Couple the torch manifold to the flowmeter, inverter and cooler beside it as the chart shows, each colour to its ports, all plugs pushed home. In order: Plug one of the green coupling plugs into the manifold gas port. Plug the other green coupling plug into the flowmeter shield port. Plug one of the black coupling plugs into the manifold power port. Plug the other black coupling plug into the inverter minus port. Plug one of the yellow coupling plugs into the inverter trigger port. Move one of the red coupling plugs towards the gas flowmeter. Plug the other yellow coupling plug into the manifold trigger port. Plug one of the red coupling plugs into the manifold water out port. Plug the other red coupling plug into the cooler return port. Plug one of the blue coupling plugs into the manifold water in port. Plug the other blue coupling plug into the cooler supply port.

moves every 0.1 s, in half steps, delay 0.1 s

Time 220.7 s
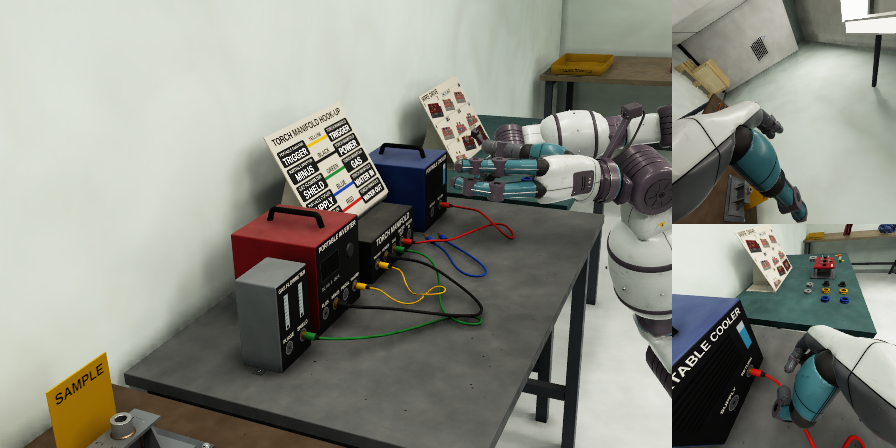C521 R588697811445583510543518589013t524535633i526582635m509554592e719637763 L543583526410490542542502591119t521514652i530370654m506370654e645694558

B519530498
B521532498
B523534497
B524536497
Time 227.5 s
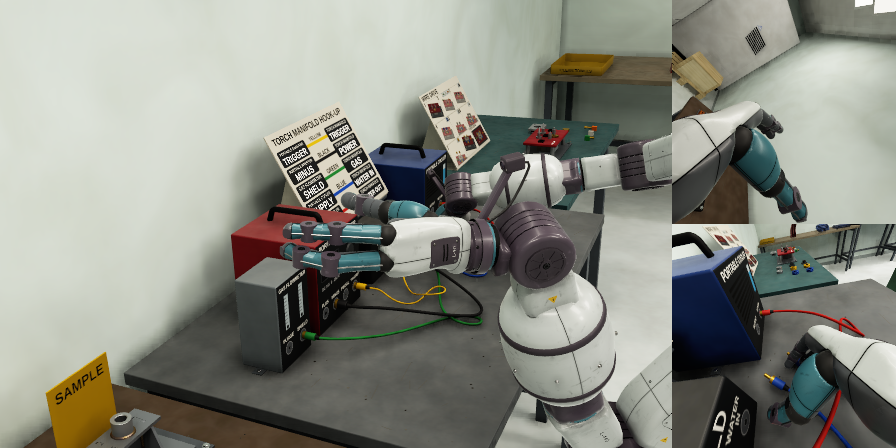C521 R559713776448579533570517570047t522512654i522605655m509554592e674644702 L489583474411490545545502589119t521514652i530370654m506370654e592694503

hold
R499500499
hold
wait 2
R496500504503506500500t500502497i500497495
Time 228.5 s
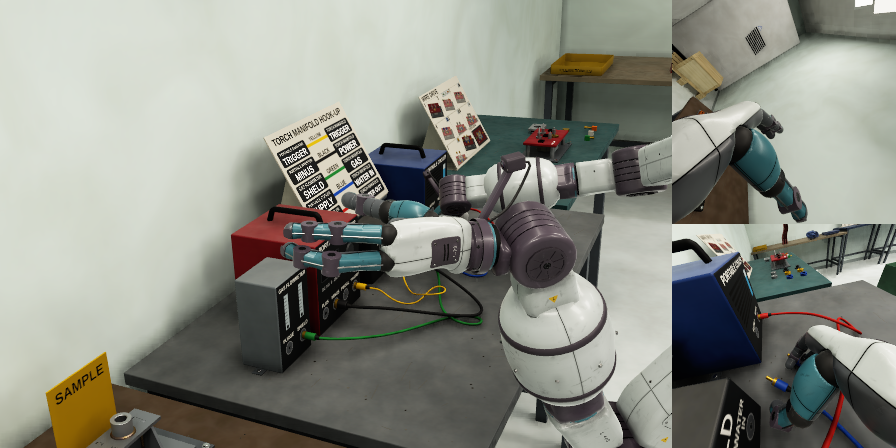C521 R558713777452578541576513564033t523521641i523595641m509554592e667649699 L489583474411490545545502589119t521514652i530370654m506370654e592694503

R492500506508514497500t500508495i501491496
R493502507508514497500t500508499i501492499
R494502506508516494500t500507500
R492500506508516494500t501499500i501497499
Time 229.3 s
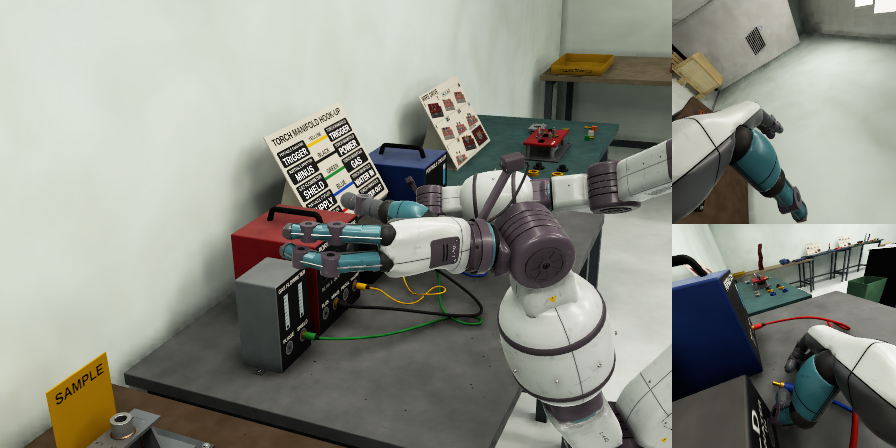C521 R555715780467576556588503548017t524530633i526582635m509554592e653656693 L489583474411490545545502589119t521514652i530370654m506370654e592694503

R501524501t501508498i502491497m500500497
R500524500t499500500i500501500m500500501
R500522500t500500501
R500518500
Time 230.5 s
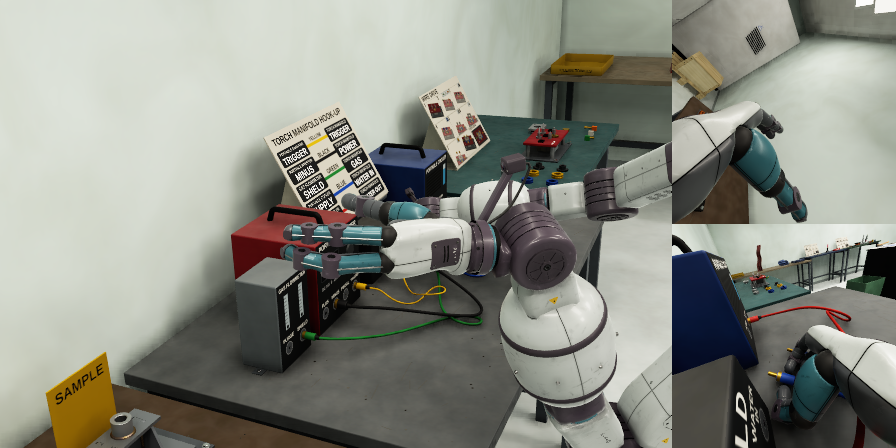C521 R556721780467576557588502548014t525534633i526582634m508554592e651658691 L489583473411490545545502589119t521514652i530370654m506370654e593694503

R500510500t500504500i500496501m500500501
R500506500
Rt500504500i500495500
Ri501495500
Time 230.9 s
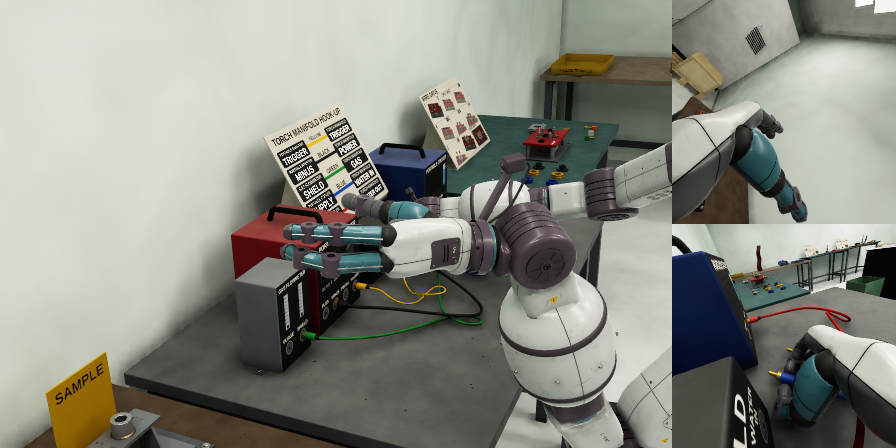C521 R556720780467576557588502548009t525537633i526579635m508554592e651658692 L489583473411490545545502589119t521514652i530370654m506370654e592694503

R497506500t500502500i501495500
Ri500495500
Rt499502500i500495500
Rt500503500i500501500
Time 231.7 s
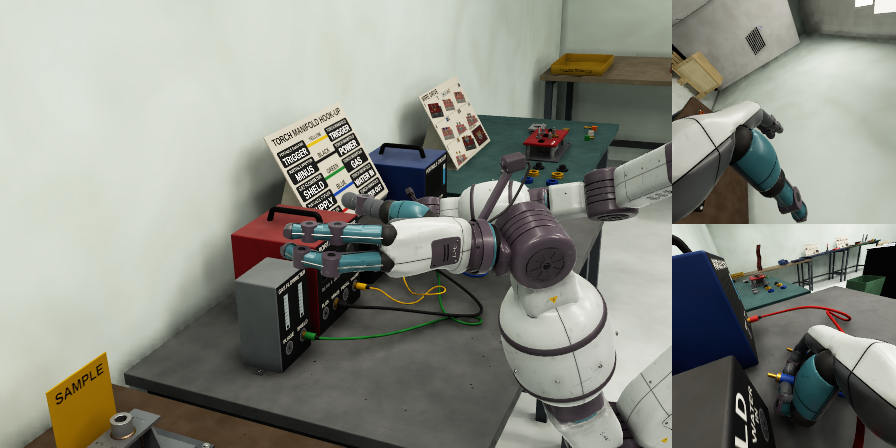C521 R556721780467576556588502548002t525541633i527572635m508554590e651658691 L489583473411490545545502589119t521514652i530370654m506370654e592694503

R500502500t501511495i502489495m500500496e503494506
R501496501m500500496
R501488501t501509497i502491496m500500496
R500476500t500506498i501494497m500500496
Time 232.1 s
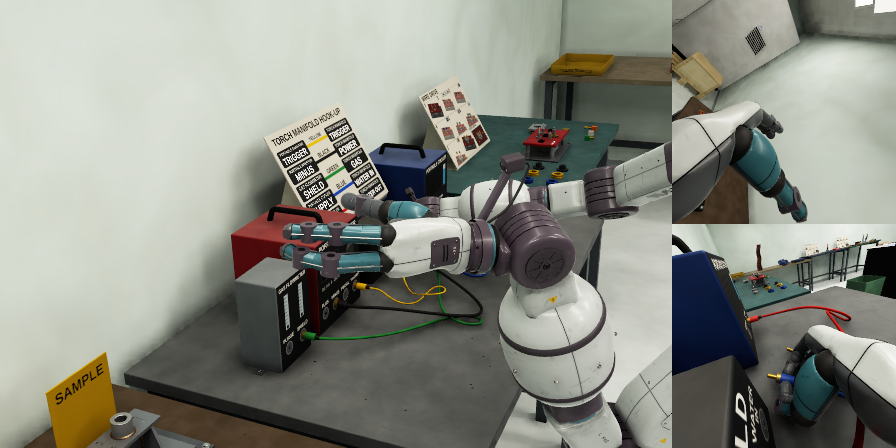C521 R556720780467576556588502548001t524541632i527571635m508554586e652657692 L489583474411490545545502589119t521514652i530370654m506370654e592694503

R500464500t501504499i501495498m501500496
R500452500m501500496
R500444500t501505498m500500496
R500446500m500501497
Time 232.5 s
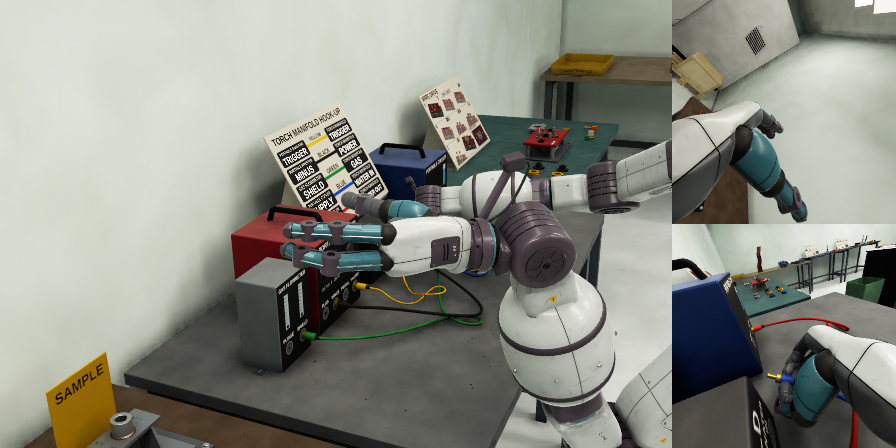C521 R556710780467575557588503548002t524541633i527572635m509555580e654654695 L489583474411490545545502589119t521514652i530370654m506370654e592694503

R501466501
hold
hold
hold
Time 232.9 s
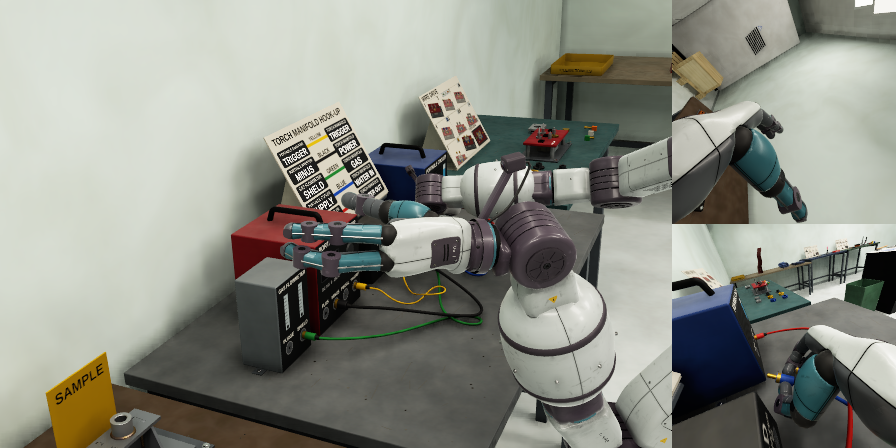C521 R556705780467575556588503548002t524541633i527572635m509555579e655652696 L489583474411490545545502589119t521514652i530370654m506370654e592694503

hold
hold
R503502491496494501500t501506498i501494497
R504502484490488502500t501507497i501493496
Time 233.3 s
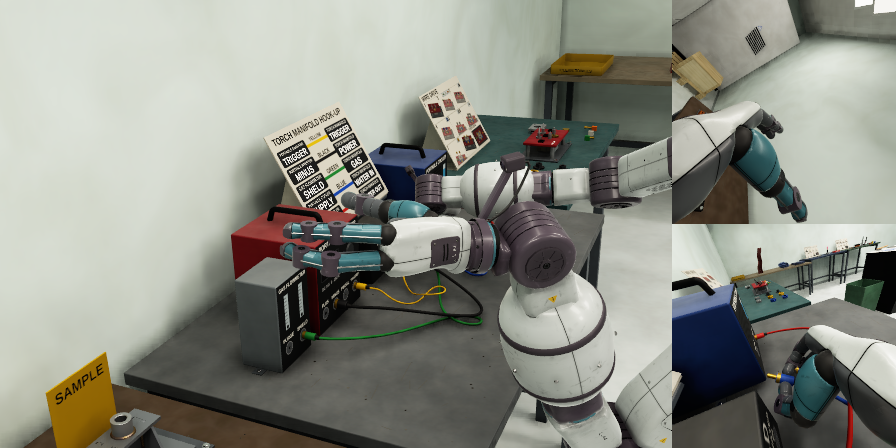C521 R556705780466576556587503549002t524541633i527572635m509555579e655652696 L489583474411490545545502589119t521514652i530370654m506370654e592694503

R507502479483482503500t501508497i501492496e543476519
R509502476477478503500t501510496i502490495
R509504473476474502500t501512495i502489494
R505506472475474500500t501514494i502487493
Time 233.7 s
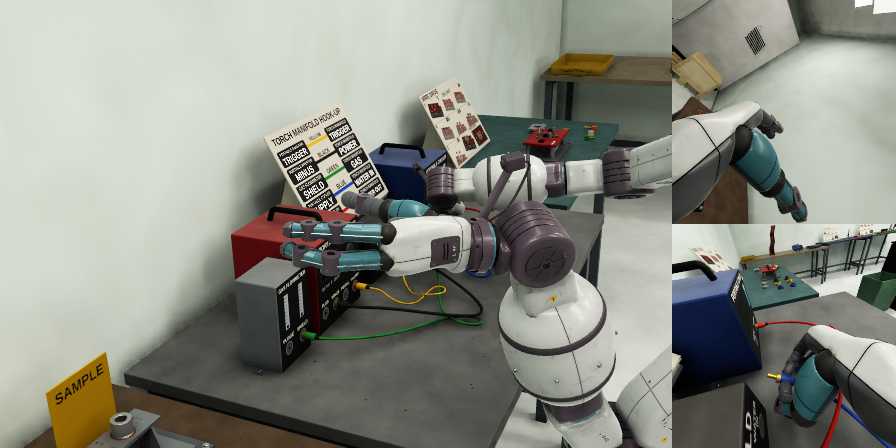C521 R557706774458581541580511559002t524541633i527571635m509555579e663648699 L489583474411490545545502589119t521514652i530370654m506370654e592694503

R502504474475472500500t502515493i503486492
R501504476476472499500t503516492i503485491
R501506479476472496500
R500506480476472496500
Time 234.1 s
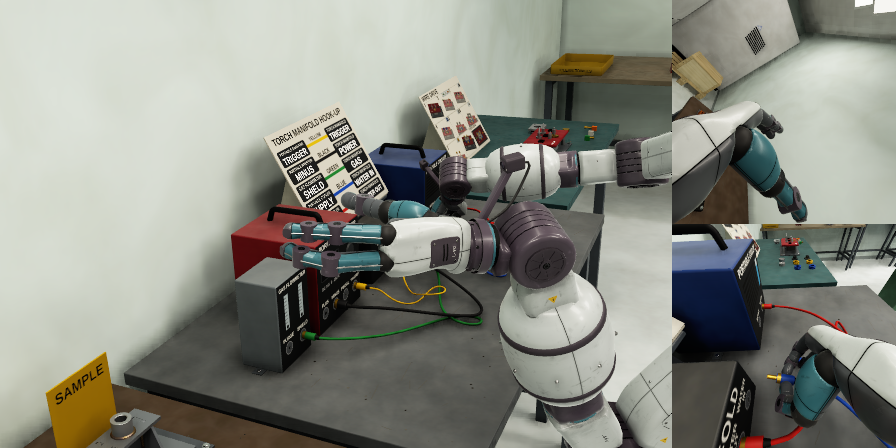C521 R557708768453586517566522571001t523542632i527571635m509555579e672643702 L489583474411490545545502589119t521514652i530370654m506370654e592694503

R497504483477474498500
R495506485480476498500
R496504487486482497500
R496506490491488497500
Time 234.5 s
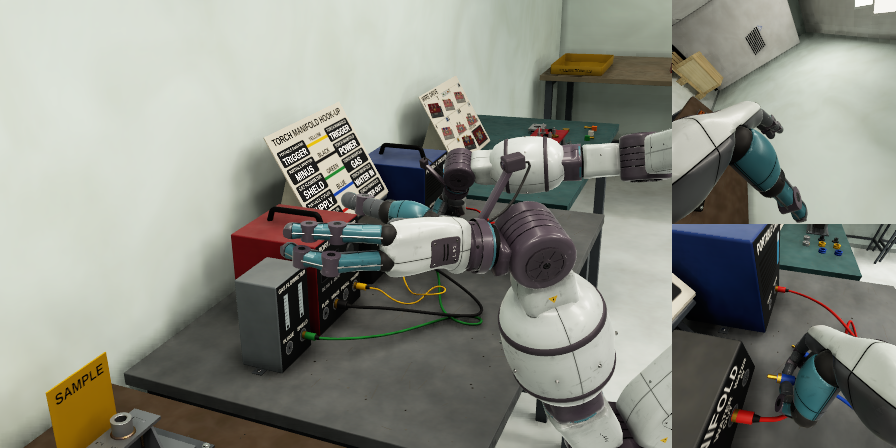C521 R556710763453588495553532578001t523542632i527571635m509556579e674640704 L489583474411490545545502589119t521514652i530370654m506370654e592694503

R497502494t503514494i503486493
Rt503510496i502490495m500501499
Rt502506498i500493497
hold
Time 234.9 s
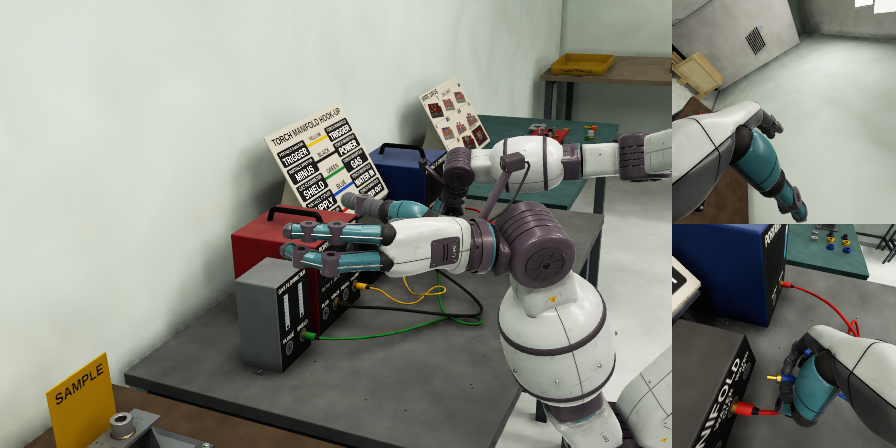C521 R556710762454589491551534579002t523542632i528571635m509556578e674640704 L489583474411490545545502589119t521514652i530370654m506370654e592694503

hold
Rm500500501
hold
hold
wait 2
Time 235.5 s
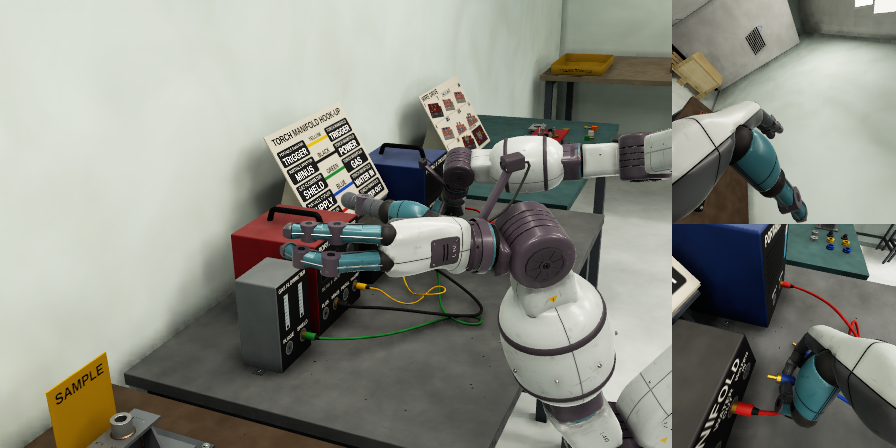C521 R556710762454589491551534579002t523541633i527571635m509556579e674640704 L489583474411490545545502589119t521514652i530370654m506370654e592694503

hold
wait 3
R487506507499502499500
R473510513497504497500
R468510513497506497500t502508497
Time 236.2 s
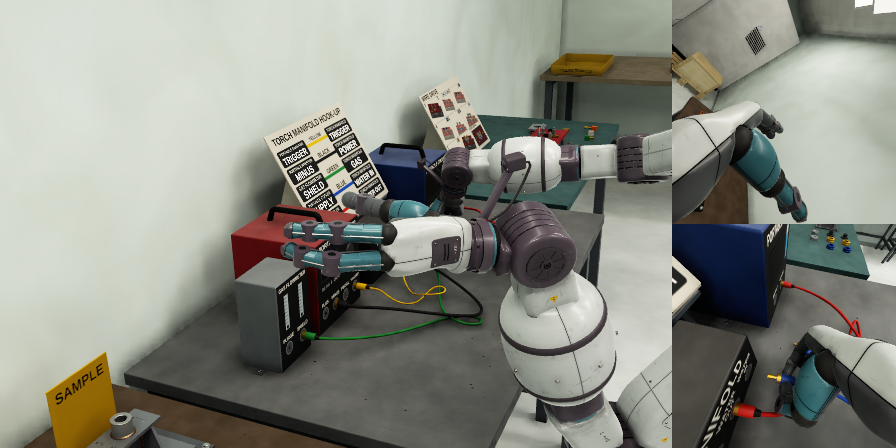C521 R553711763455589491552534578002t523541633i527571635m509556579e670643702 L490583474411490545545502589119t521514652i530370654m506370654e592694503

R472504512t503510496i502490495
R483502506501502499500t503509496i502491495
Rt502507497i501493496
hold
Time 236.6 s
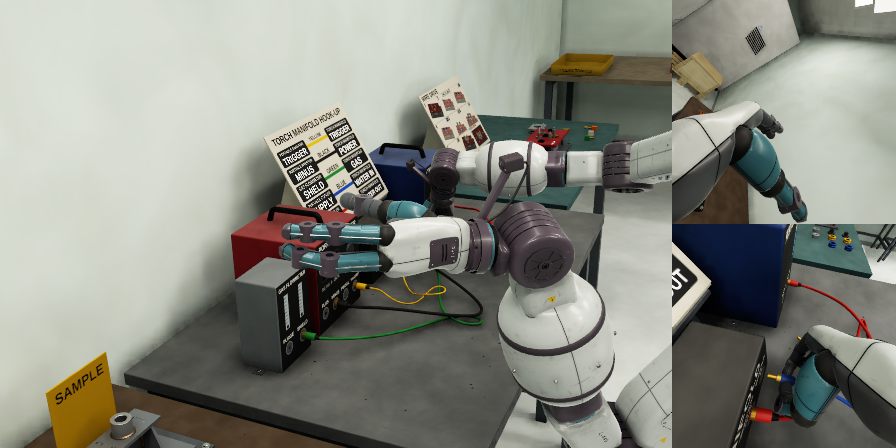C521 R549712765456589491554534577002t524541633i527571635m509556579e664645701 L489583474411490545545502589119t521514652i530370654m506370654e592694503

hold
hold
hold
hold
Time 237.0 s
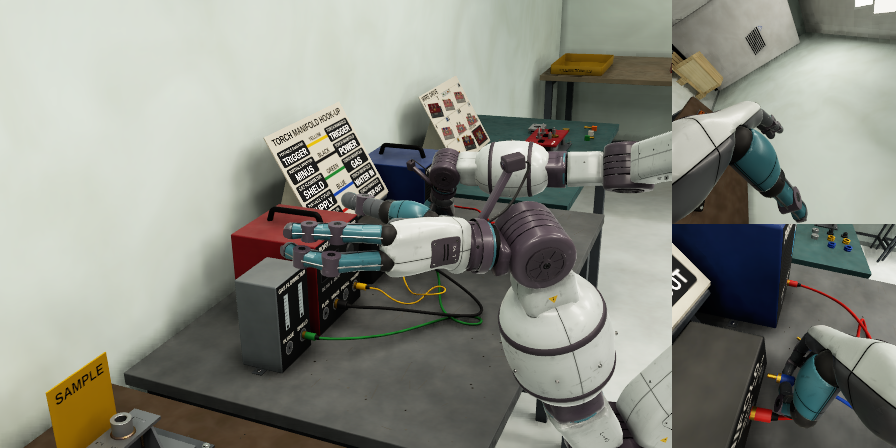C521 R549712765456589492554534577002t524541633i527571635m509556579e664645701 L489583474411490545545502589119t521514652i530370654m506370654e592694503

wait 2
R494498503
R489498506
R485498507
R487500507
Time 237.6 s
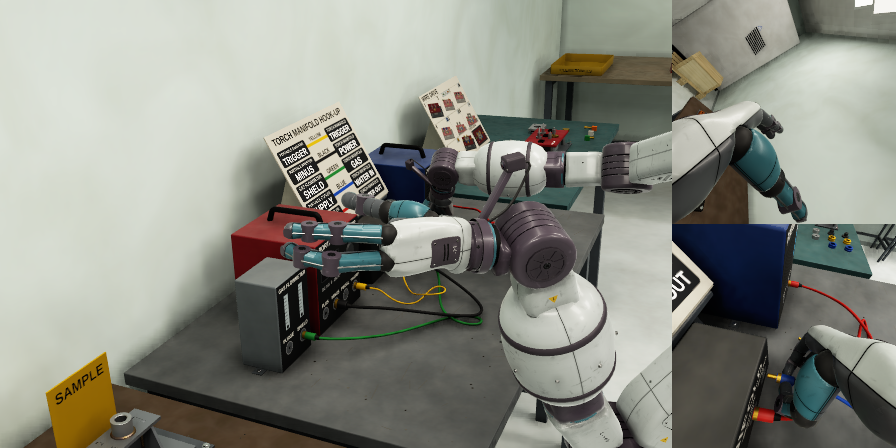C521 R548712765456589492554534577002t524541633i527571635m509556579e661646700 L489583474411490545545502589119t521514652i530370654m506370654e592694503

R493500504
Rt502508498i501492496
R496500501t503509497i502490495
R496500501t503511496i502488494
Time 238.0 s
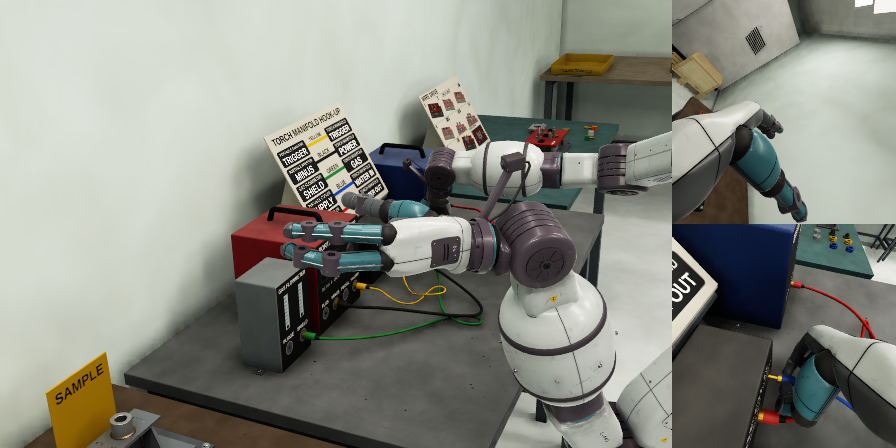C521 R547711766456589492554534577002t523541632i527572635m509556579e661646700 L490583474411490545545502589119t521514652i530370654m506370654e592694503

Rt504513495i503487493
Rt504515493i503485491
R501500499t504516493i503484491
R507500496t504516493i503483491e513490507
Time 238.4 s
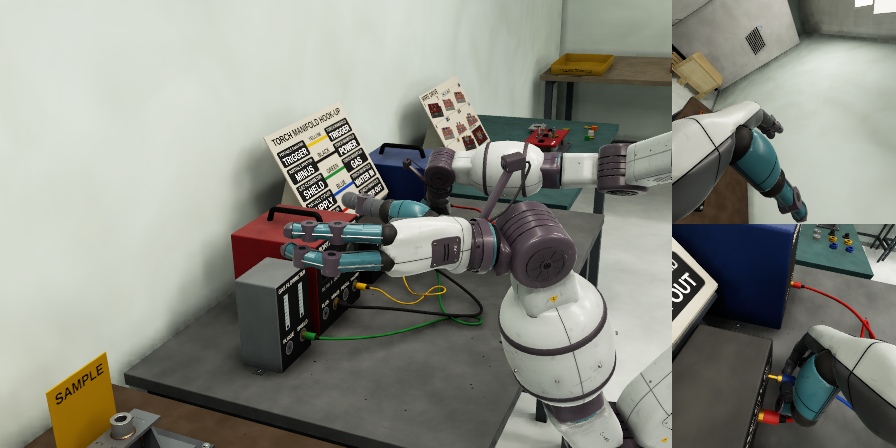C521 R547711766456589492554534577001t523542632i527572635m509556579e661646700 L490583474411490545545502589119t521514652i530370654m506370654e592694503

R510500496
R508498497499498499500t503513495i502487493m500500499
Rt502509497i501490495
Rt502507498i501492496
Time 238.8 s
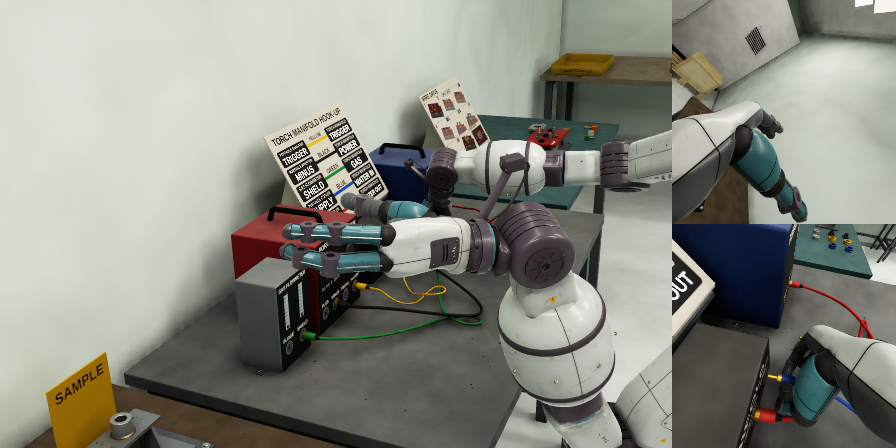C521 R548711765456589491554534577001t524542633i527571635m509556578e663644701 L489583474411490545545502589119t521514652i530370654m506370654e592694503

hold
R501500499t502508497
hold
hold
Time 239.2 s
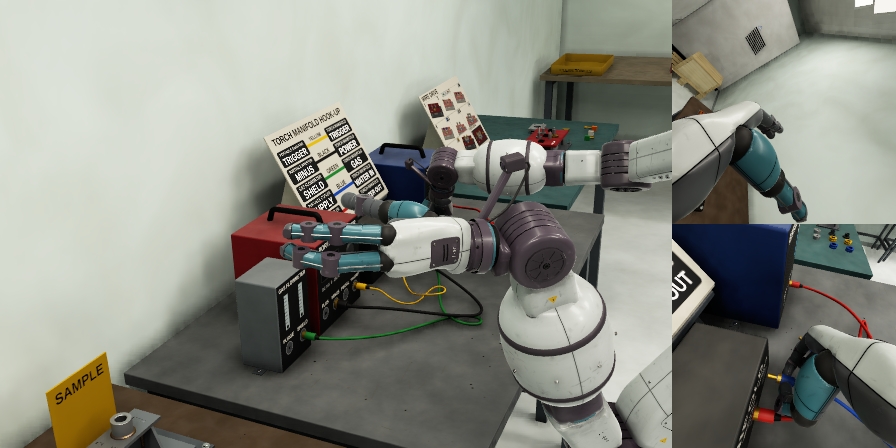C521 R548711765456589491554534577002t524541634i527571636m509556578e663644701 L489583474411490545545502589119t521514652i530370654m506370654e592694503

R500500500
hold
hold
hold
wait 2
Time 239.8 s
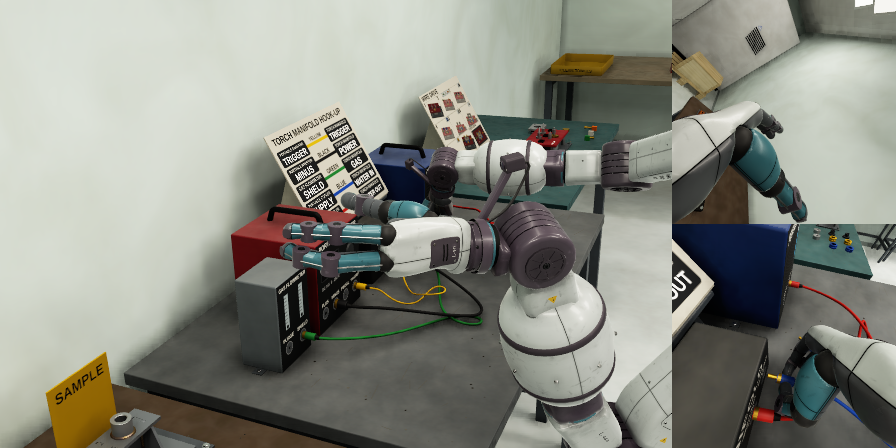C521 R549711765456589491554534577002t524541634i527571636m509556578e663644701 L489583474411490545545502589119t521514652i530370654m506370654e592694503

hold
hold
hold
R496500501
R492500503
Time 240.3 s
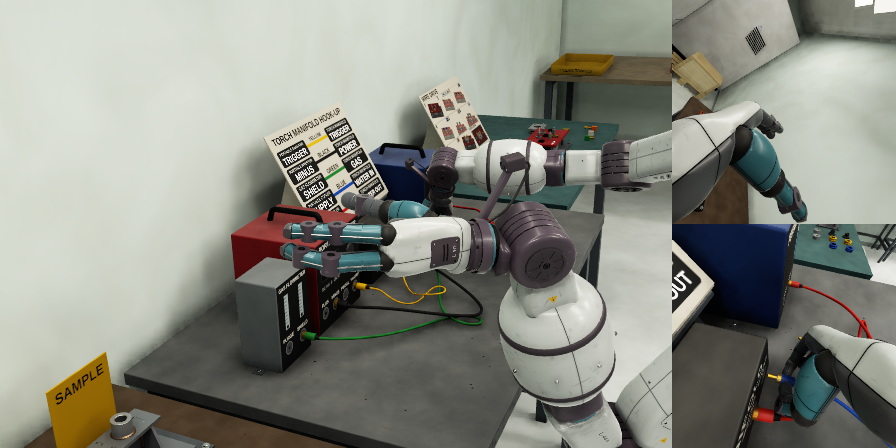C521 R549711765456589491554534577002t524541634i527571636m509556578e663644701 L489583474411490545545502589119t521514652i530370654m506370654e592694503

R489502506
R489500506
R492500503
Rt503510496i502490495m500499501
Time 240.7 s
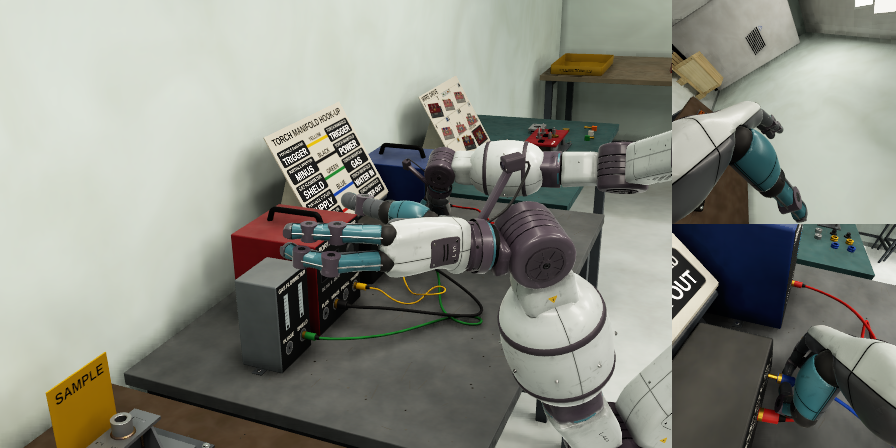C521 R547712766456589491554534577002t523541633i527571636m509556578e660645700 L489583474411490545545502589119t521514652i530370654m506370654e592694503

Rt503512495i502489494
Rt504513494i503487493
R497498503t504516492i503485491
R503498500t504517491i503483490
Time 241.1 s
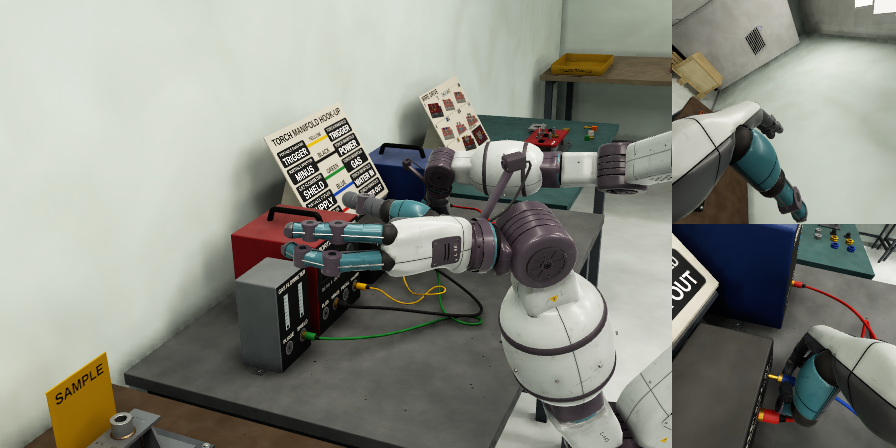C521 R547712766456589491554534577001t523542633i527571636m509555579e660645700 L490583474411490545545502589119t521514652i530370654m506370654e592694503

R507498496t504517492
R508502497499498496500
R507506498497498494500t504513495i499487493m500501499
R504504499t504509497i497491495
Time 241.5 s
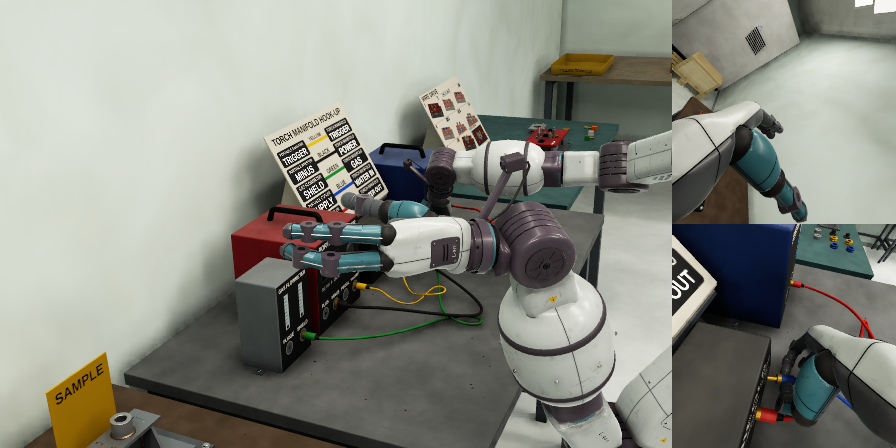C521 R548712765457590490553534577000t523542633i532570635m509555579e661645701 L489583473411490545545502589119t521514652i530370654m506370654e592694503

R503502500499500499500t504507497i498492496
Ri501493496
hold
hold
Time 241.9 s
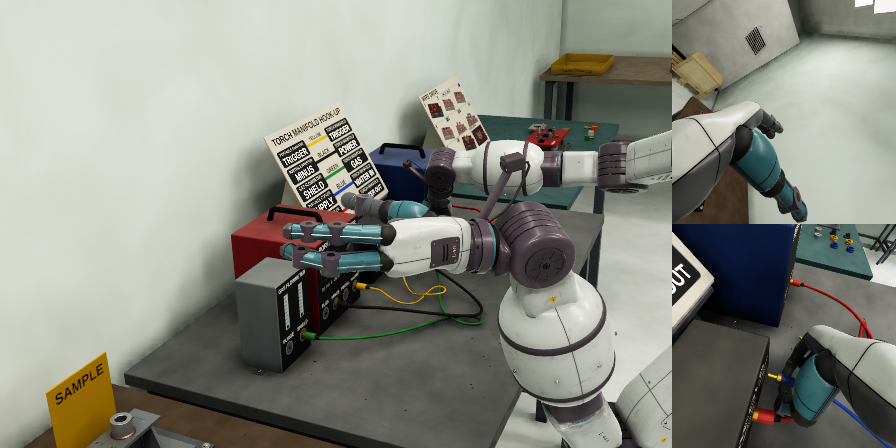C521 R549712765458590489554534577002t525541634i527571636m509556578e661645701 L489583474411490545545502589119t521514652i530370654m506370654e592694503

hold
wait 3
R496500499
R492500500
R489500503
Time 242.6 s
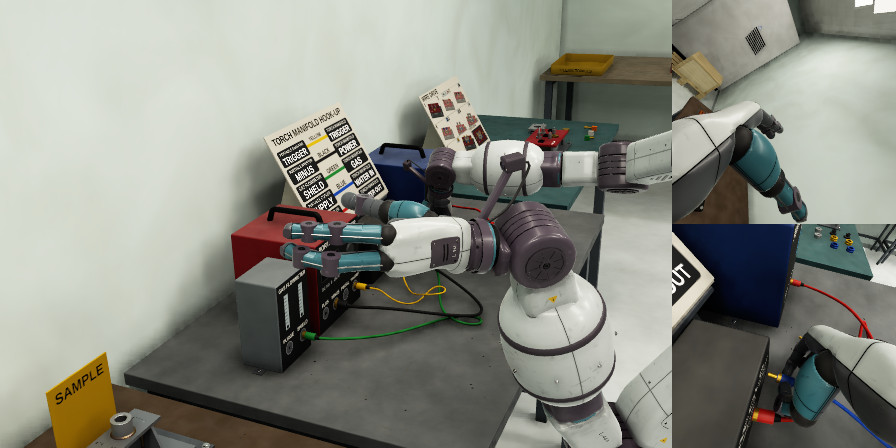C521 R548712765458590489554534577002t525541633i527571635m509556578e660645700 L489583474411490545545502589119t521514652i530370654m506370654e592694503

R487498504
R492498503
hold
Rt502510496i502492496m500499501
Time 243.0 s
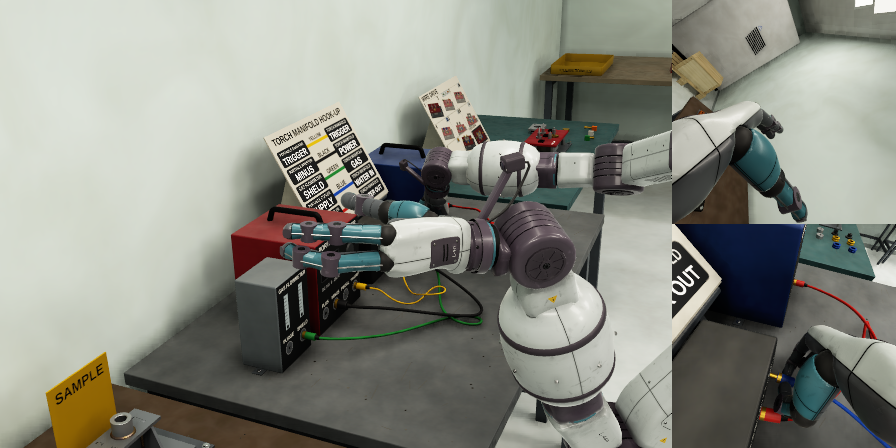C521 R546712766458590489554534577002t525541633i527571635m509556578e658646700 L489583474411490545545502589119t521514652i530370654m506370654e592694503

Rt501509496i501492496
R499500501
R494500503500498500500
R490498507500496500500
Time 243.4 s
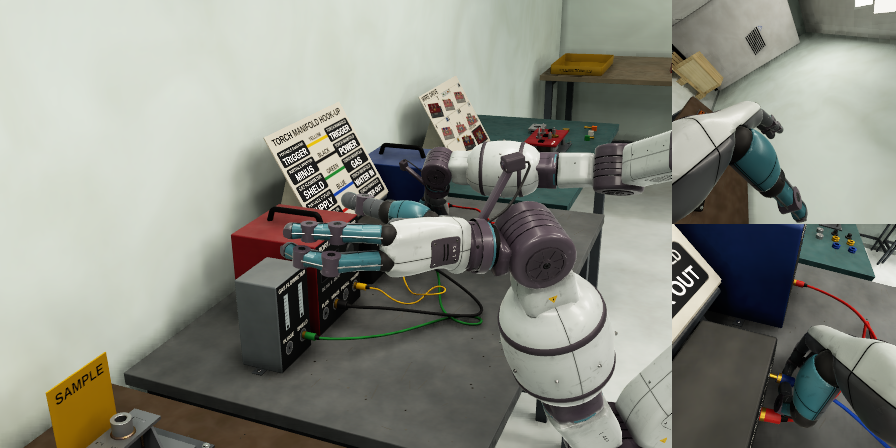C521 R546712766458590489554534577002t524541633i527571635m509555579e658646700 L489583474411490545545502589119t521514652i530370654m506370654e592694503

R487498510501494501500t503510496i502491496
R485498510t503512495i502489495
R485500507t503514494i502488494
R485498507500498500500t504515493i503486492
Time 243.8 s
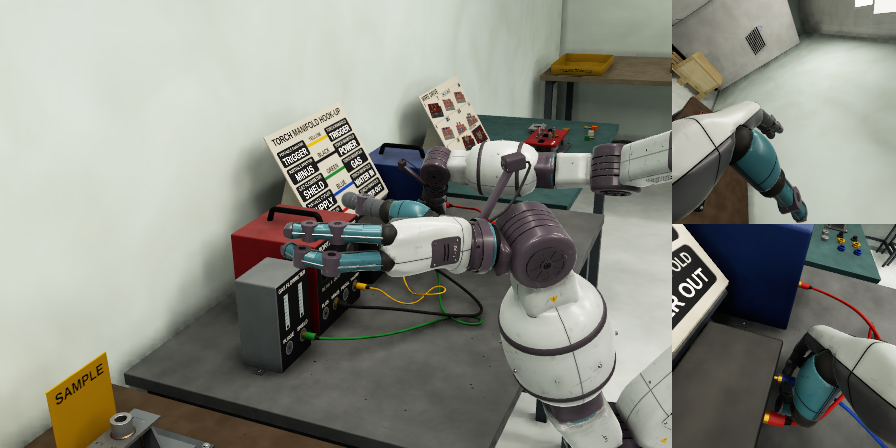C521 R545712768458590488551534579001t523541633i527571635m509555579e656646699 L490583474411490545545502589119t521514652i530370654m506370654e592694503

R482500507t505516492i503485491
R480500509t506517492i503484491
R485502507
Rt504516493
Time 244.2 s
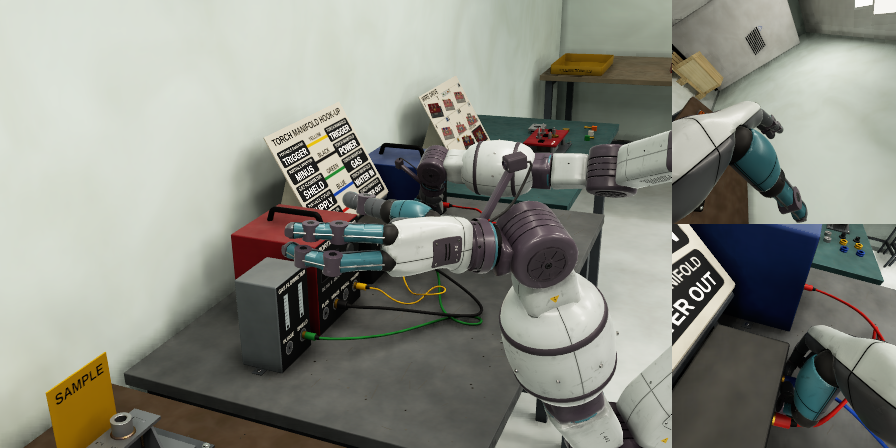C521 R542712769458590488551534579000t522542632i527571635m509555579e653646699 L490583473411490545545502589119t521514652i530370654m506370654e592694503

hold
hold
R493502502
R497502500
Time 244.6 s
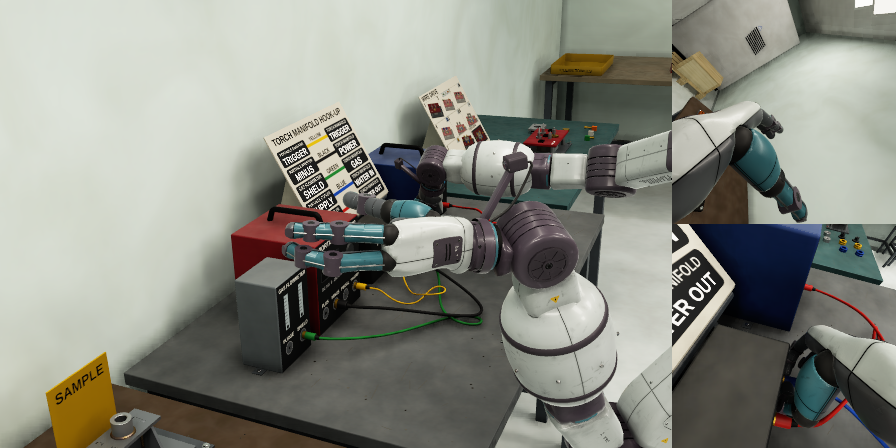C521 R543712769458590489551534579000t522542632i530570635m509555579e653646699 L490583473411490545545502589119t521514652i530370654m506370654e592694503

R494502500
R490502502
R487502504
R485502505
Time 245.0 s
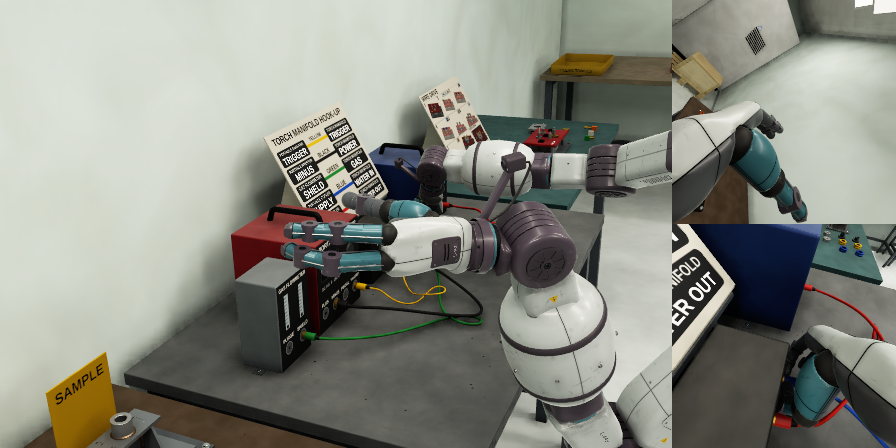C521 R543712769458590489551534579000t522542632i530570635m509555579e653646699 L490583473411490545545502589119t521514652i530370654m506370654e592694503

R483502506
R482502507
R480502509
R478502509
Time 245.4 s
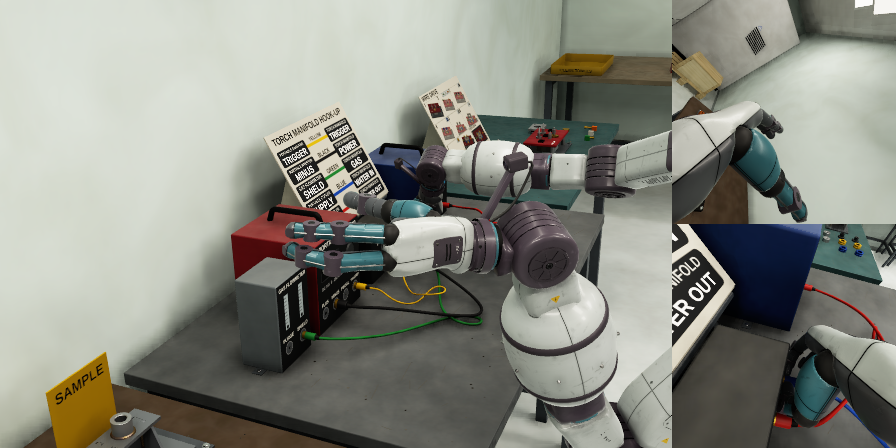C521 R543712769458590489551534579000t521542632i530570635m509555579e652646698 L490583473411490545545502589119t521514652i530370654m506370654e592694503

hold
hold
R487502507
R494502503
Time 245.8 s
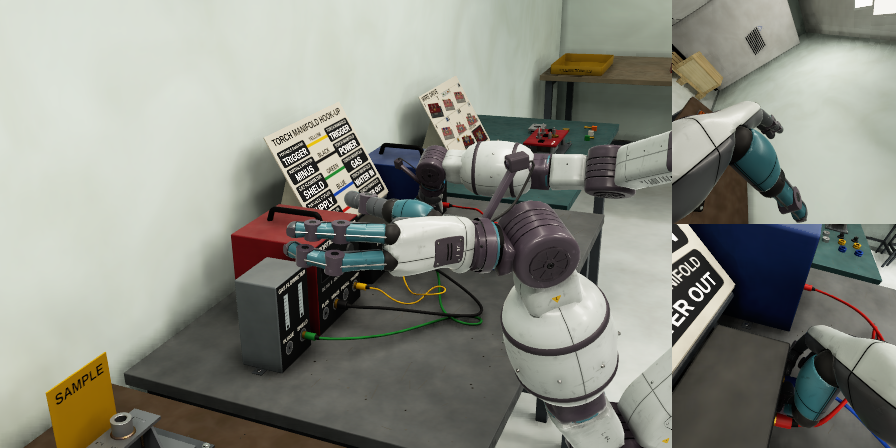C521 R543712769458590489552534579000t521543632i530570635m509555579e653647698 L490582473411490545545502589119t521514652i530370654m506370654e592694503

hold
R486502503
R483502503
R480502506
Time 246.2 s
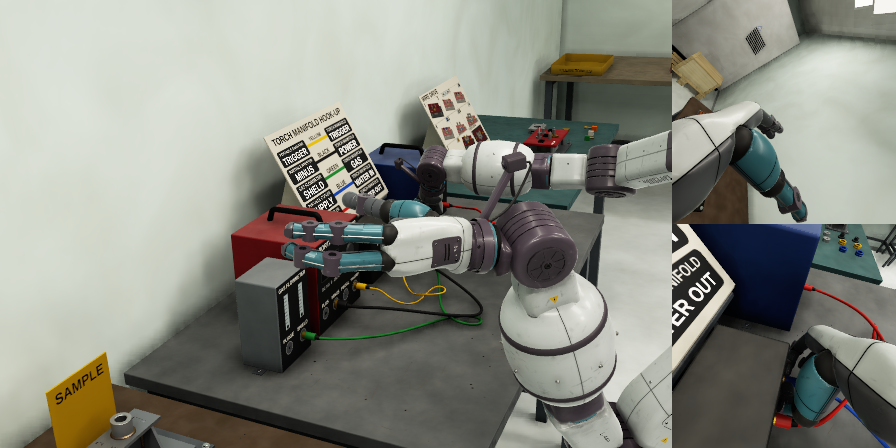C521 R543712769458590489551534579000t521543632i530570635m509555579e653646699 L490583473411490545545502589119t521514652i530370654m506370654e592694503

R479502507
R478502509
R475502512
R472502512
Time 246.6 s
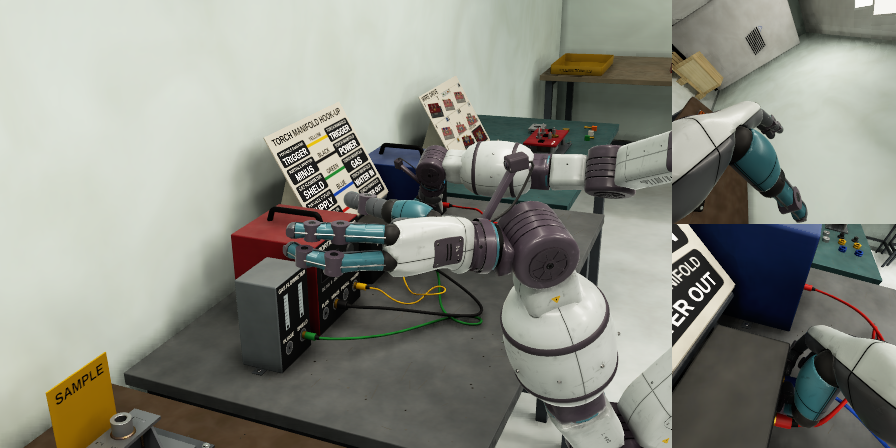C521 R543712769458590489552534579000t521542632i530570635m509555579e652647698 L490583473411490545545502589119t521514652i530370654m506370654e592694503

hold
hold
hold
R489502506t503508497i500492496
R500502500t500500501i500499500
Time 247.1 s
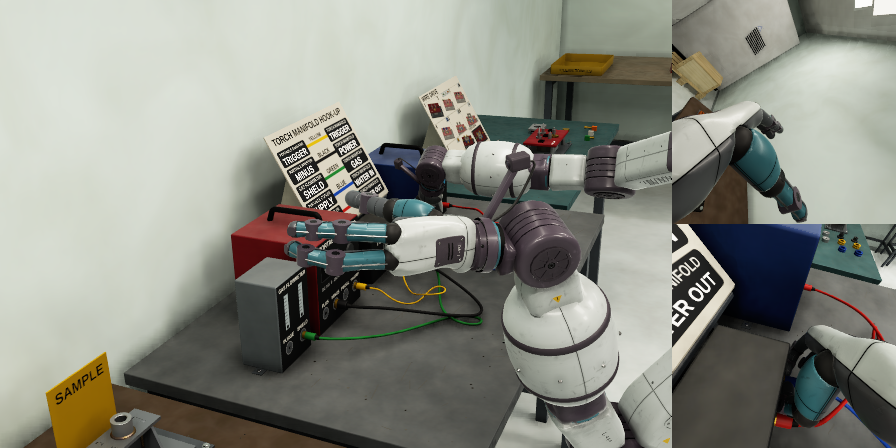C521 R543712769458590489552534579000t521543632i530570635m509555579e652647698 L491582473412490545545502589119t521514652i530370654m506370654e592694503

R500502497t500499500i500500499
Ri500500499
Rt500499500i500501500
R497500497t500499500
